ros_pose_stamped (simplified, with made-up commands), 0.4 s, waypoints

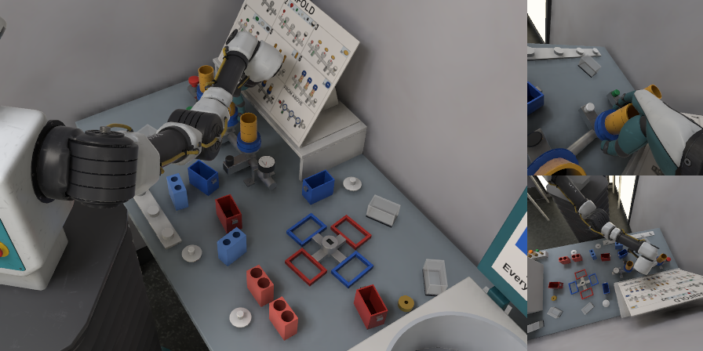R 609 -231 109, 0 0 -100, 36 93 0, 63, tips 15 8 124, 21 86 125, 4 86 125, -12 87 122, -28 88 109. Base. Camera -555 -525 1186, 66 11 -74, 17 -99 0
pose: {position: {x: 0.6093, y: -0.2305, z: 0.1090}, orientation: {x: -0.183, y: -0.983, z: 0.001, w: 0.002}}
gripper: {position: 0.0629}
thumb: {thumb_x: 0.0151, thumb_y: 0.0078, thumb_z: 0.1243}
index: {index_x: 0.0213, index_y: 0.0859, index_z: 0.1254}
middle: {middle_x: 0.0040, middle_y: 0.0857, middle_z: 0.1255}
ring: {ring_x: -0.0121, ring_y: 0.0866, ring_z: 0.1218}
little: {little_x: -0.0279, little_y: 0.0884, little_z: 0.1092}
base: {forward: 0.0000, left: 0.0000, turn_left: 0.000}

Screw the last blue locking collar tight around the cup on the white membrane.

pose: {position: {x: 0.6088, y: -0.2314, z: 0.1096}, orientation: {x: -0.197, y: -0.980, z: 0.001, w: 0.003}}
gripper: {position: 0.0531}
thumb: {thumb_x: 0.0151, thumb_y: 0.0128, thumb_z: 0.1243}
index: {index_x: 0.0213, index_y: 0.0808, index_z: 0.1254}
middle: {middle_x: 0.0040, middle_y: 0.0807, middle_z: 0.1255}
ring: {ring_x: -0.0121, ring_y: 0.0816, ring_z: 0.1218}
little: {little_x: -0.0279, little_y: 0.0834, little_z: 0.1092}
base: {forward: -0.0001, left: 0.0001, turn_left: 0.000}
